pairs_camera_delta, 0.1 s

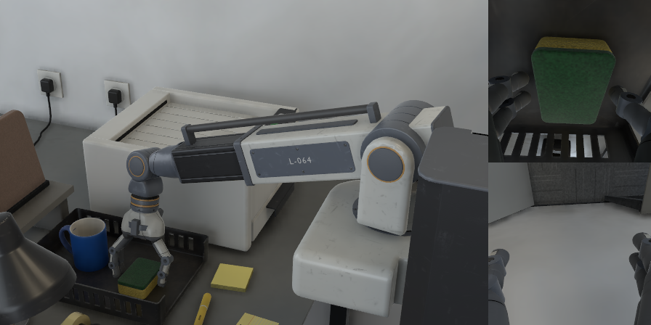R 631 -265 1602, 0 88 47, -93 -17 33, 126, tips 0 -75 146, 12 74 147, -12 74 147. L -222 239 1540, -10 97 24, 93 17 -33, 84, tips 0 51 145, 12 -50 146, -12 -50 146. Camera 962, 0 -88 -47

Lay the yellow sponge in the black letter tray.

R: rotation rx=+0.0 ry=+0.0 rz=+0.0 | L: position x=+0 y=-18 z=-9 grip=+1 thumb thumb_x=+0 thumb_y=+0 thumb_z=+0 index index_x=+0 index_y=+0 index_z=+0 middle middle_x=+0 middle_y=+0 middle_z=+0
